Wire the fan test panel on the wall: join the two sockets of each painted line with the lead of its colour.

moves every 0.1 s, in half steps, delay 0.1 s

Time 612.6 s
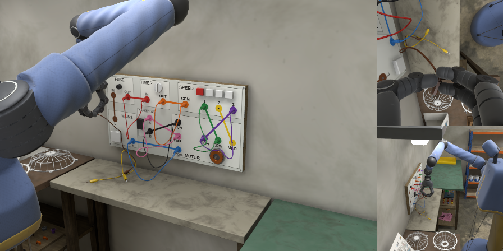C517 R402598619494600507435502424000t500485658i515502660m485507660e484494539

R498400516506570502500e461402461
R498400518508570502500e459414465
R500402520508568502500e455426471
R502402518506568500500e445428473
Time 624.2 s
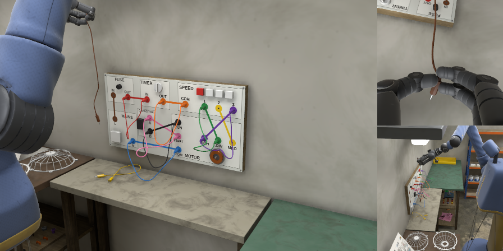C517 R399508637542550576410511542000t500485658i515503661m485507660e433428498

hold
hold
hold
hold
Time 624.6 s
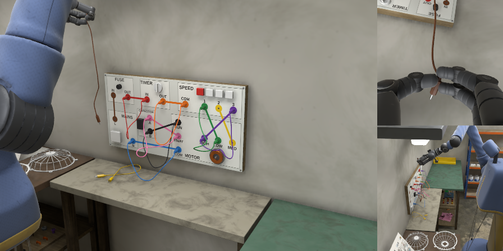C517 R399508637542550576410511542000t500485658i515503661m485507660e433428498

hold
hold
hold
hold
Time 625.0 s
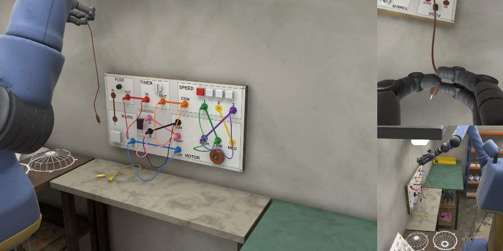C517 R399508637542550576410511542000t500485658i515503661m485507660e433428498

hold
hold
hold
hold
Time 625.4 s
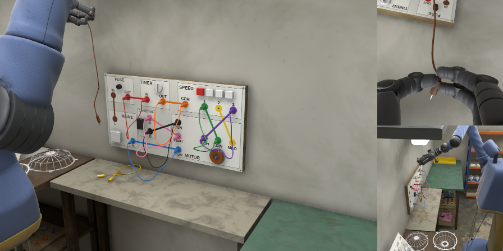C517 R399508637542550576410511542000t500485658i515503661m485507660e433428498

hold
hold
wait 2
R500502496496500500500
R502510492494500502500
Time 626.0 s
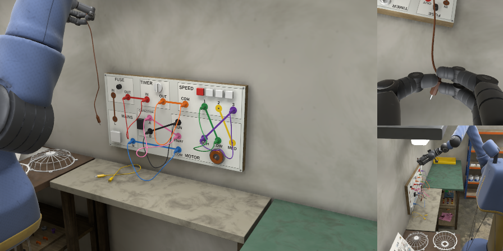C517 R399509636542550576410511542000t500485658i515503661m485507660e434428498

R506516488492500504500
R510522482488500506500
R516530478484500508500
R518536476480498510500
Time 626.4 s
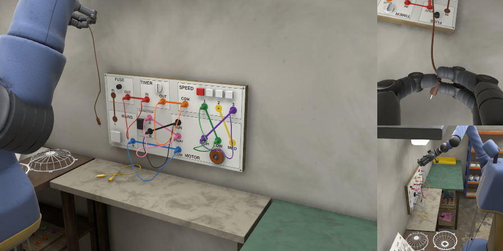C517 R401512634540556573410510542000t500485658i515503661m485507660e438429498

R523544472478498512500e550516501
R527550467476500514500
R529554463472500513500
R531560461468500515500
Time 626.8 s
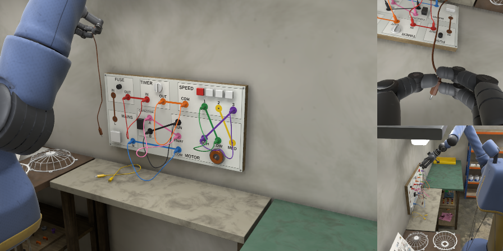C517 R407523628534569563409508540000t500485658i515503661m485507660e448432498

R535564461468500517500e566532509
R535566461468500517500e562532509
R531560461470500515500
R525552466474500513500
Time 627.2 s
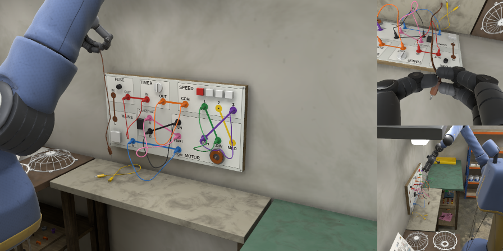C517 R415538618525586545408506539000t500485658i515503661m485507660e462439499

R521544470476500512500
R518538474478500510500
R516532478482500508500
R512526482486498506500
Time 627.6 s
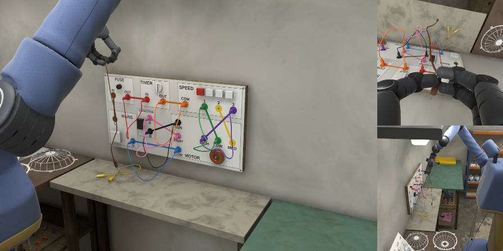C517 R421549611516594529408504538000t500485658i515503661m485507660e472445501

R508518486490498506500e516514502
R504514490492500504500
hold
hold
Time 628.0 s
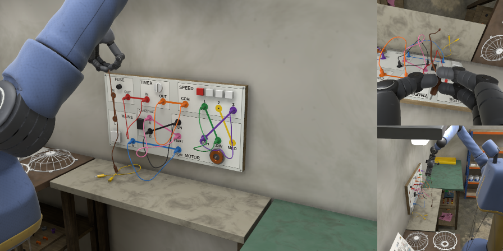C517 R423554608512597522407503538000t500485658i515503661m485507660e475448502

R496498500
hold
hold
hold
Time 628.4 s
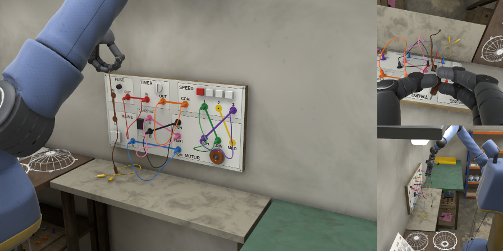C517 R423554608512597521408503538000t500485658i515503661m485507660e475448502

R498496500
hold
hold
hold
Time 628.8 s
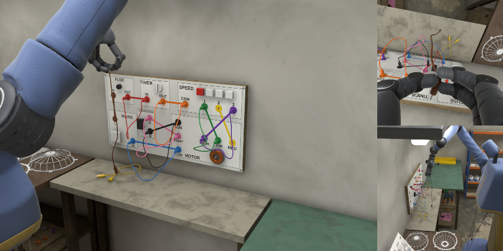C517 R424554608512597521407503538000t500485658i515503661m485507660e475448502

hold
R498498498
R498506496
R500522492498498502500
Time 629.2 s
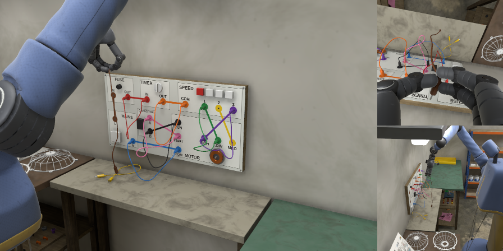C517 R424554608512597521408503538000t500485658i515503661m485507660e476448502

R502542490
R502560488498498502500
R494570496498496502500e517532528
R480572508498494500500e503530540
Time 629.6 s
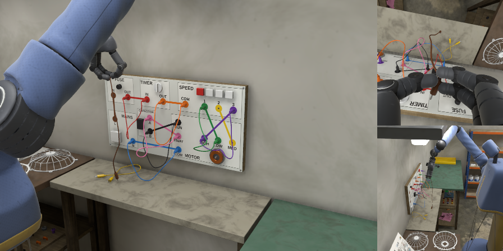C517 R425565606510597520407502537000t500485658i515503661m485507660e480454506

R466572519498494500500e493534554
R459568527498492500500
R457564531500490500500
R457562533500490500500
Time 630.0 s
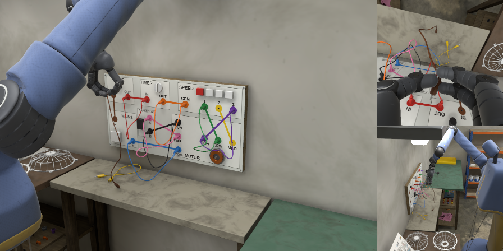C517 R419580610510598519406503533000t500485658i515503661m485507660e478459515

R457560533498490498500e471536559
R455560537498488498500e463534561
R453556539498488498500e463536559
R455558539498488498500e461538559
